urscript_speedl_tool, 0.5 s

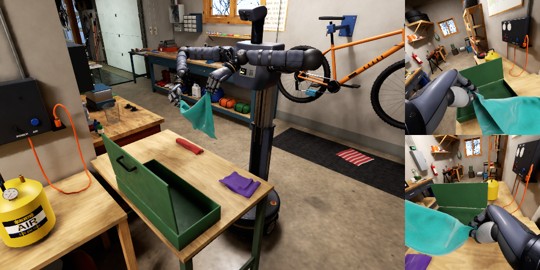R -153 511 1395, 35 73 -59, -81 -9 -58, 0, tips 13 42 124, 22 48 125, 2 49 126, -13 47 122, -27 49 110. L 23 363 1173, -43 89 11, 66 23 71, 0, tips 16 -46 123, 23 -55 127, 3 -45 124, -12 -47 122, -28 -49 109. Base. Camera 926, -1 46 89, 100 2 0

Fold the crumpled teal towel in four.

speedl(in_tool([-0.028, -0.006, 0.129, 0.13, 0.21, 0.01]), a=5) # right
rq_move(255) # right
set_thumb([0.000, 0.000, 0.000]) # right
set_index([0.000, 0.000, 0.000]) # right
set_middle([0.000, 0.000, 0.000]) # right
set_ring([0.000, 0.000, 0.000]) # right
set_little([0.000, 0.000, 0.000]) # right
speedl(in_tool([0.057, -0.013, -0.052, 0.02, -0.48, 0.09]), a=5) # left
rq_move(255) # left
set_thumb([0.000, 0.000, 0.000]) # left
set_index([0.000, 0.000, 0.000]) # left
set_middle([0.000, 0.000, 0.000]) # left
set_ring([0.000, 0.000, 0.000]) # left
set_little([0.000, 0.000, 0.000]) # left
set_base([0.000, 0.000, 0.000])
